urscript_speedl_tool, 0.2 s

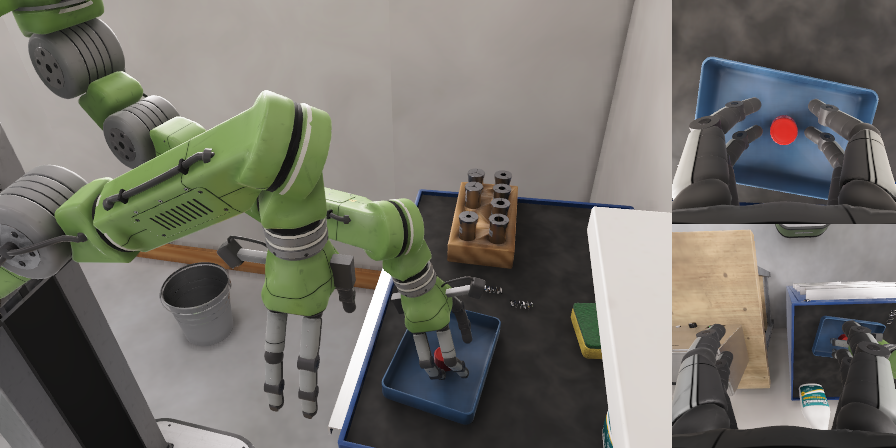R -65 454 401, 0 100 0, 29 0 96, 126, tips 18 -74 147, 18 74 147, -18 74 147, -18 -74 147. L 123 666 557, 35 93 -10, -27 0 -96, 52, tips 18 34 146, 18 -34 147, -18 -34 147, -18 34 147. Camera 695, -5 58 81, 100 9 0

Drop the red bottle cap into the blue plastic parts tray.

speedl(in_tool([0.000, 0.000, 0.000, 0.00, 0.00, 0.00]), a=5) # right
rq_move(0) # right
set_thumb([0.000, 0.000, 0.000]) # right
set_index([0.000, 0.000, 0.000]) # right
set_middle([0.000, 0.000, 0.000]) # right
set_ring([0.000, 0.000, 0.000]) # right
speedl(in_tool([-0.001, -0.001, 0.002, 0.00, 0.00, 0.00]), a=5) # left
rq_move(147) # left
set_thumb([0.000, 0.000, 0.000]) # left
set_index([0.000, 0.000, 0.000]) # left
set_middle([0.000, 0.006, -0.002]) # left
set_ring([0.000, 0.000, 0.000]) # left
